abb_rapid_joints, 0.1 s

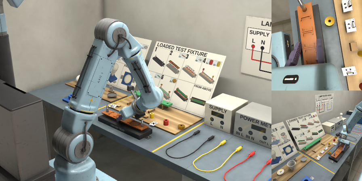R joints 4 22 -7 134 45 70 9, 412 85 48, 0 75 -66, 100 -1 0, 43. Torso joints 379. Camera -598 -945 736, 67 65 -37, 69 -72 -1
MoveAbsJ [3.8,22.1,-7.1,133.5,44.8,69.6,8.6], vmax, fine, tool0;
g_MoveTo 42.8;
Set_torso [379.2];

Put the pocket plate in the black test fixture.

MoveAbsJ [3.9,23.4,-6.9,133.9,46.0,68.8,7.2], vmax, fine, tool0;
g_MoveTo 33.2;
